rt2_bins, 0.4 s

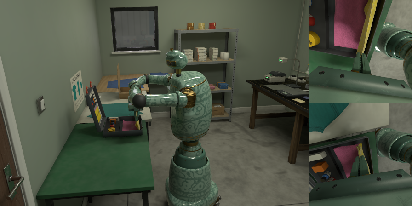R 422 -201 117, -2 0 -100, -100 0 2, 2. L 421 -5 118, -1 1 -100, -100 1 1, 3. Base. Camera 436 1666 803, -9 -94 -32, -99 10 -3

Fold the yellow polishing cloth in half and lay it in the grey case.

0 167 129 96 128 144 128 244 167 127 96 128 145 129 245 128 128 128
